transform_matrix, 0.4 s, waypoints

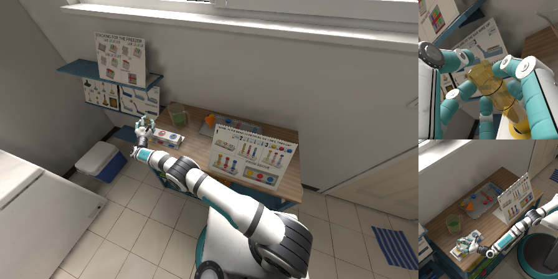R 603 716 158, 97 25 0, -1 5 -100, 53, tips 0 -39 147, 20 -7 147, 20 24 148, -22 25 148, -21 -7 146. Base. Camera 16 204 818, 60 10 -79, 16 -99 0
matrix: 0.246 -0.013 0.969 0.603 -0.968 0.046 0.246 0.716 -0.048 -0.999 -0.001 0.158; gripper: 0.053; thumb: 0.000 -0.039 0.147; index: 0.020 -0.007 0.147; middle: 0.020 0.024 0.148; ring: -0.022 0.025 0.148; little: -0.021 -0.007 0.146
base: 0.000 0.000 0.000

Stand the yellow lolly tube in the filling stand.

matrix: 0.246 0.002 0.969 0.599 -0.969 0.025 0.246 0.720 -0.024 -1.000 0.008 0.149; gripper: 0.038; index: 0.004 -0.002 0.138; middle: 0.011 0.018 0.144; ring: -0.010 0.017 0.143; little: -0.005 -0.002 0.138
